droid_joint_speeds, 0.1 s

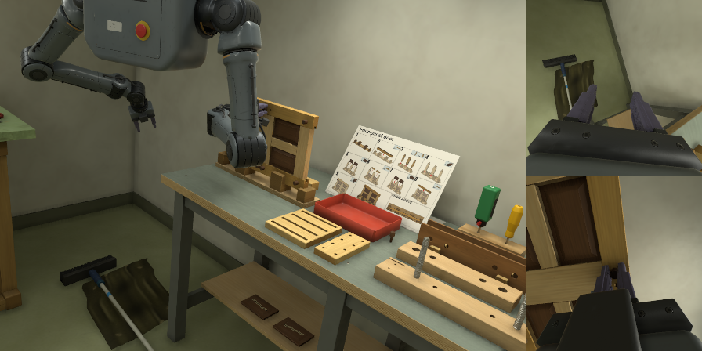R joints -9 18 -46 115 51 -9 -92, 487 -133 1106, 100 -4 -1, 1 3 100, 14. L joints -12 48 -18 109 -9 -56 -78, 454 394 930, 57 23 -79, 68 -67 30, 58. Torso joints 666. Base. Camera -1011 -869 1452, 85 40 -34, 46 -88 12

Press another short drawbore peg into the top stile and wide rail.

[-0.13, 0.04, -0.05, 0.12, 0.06, 0.07, -0.06, 0.70, -0.01, 0.00, 0.00, 0.01, 0.01, 0.00, 0.00, 0.39, 0.000, 0.000, 0.000, 0.00]
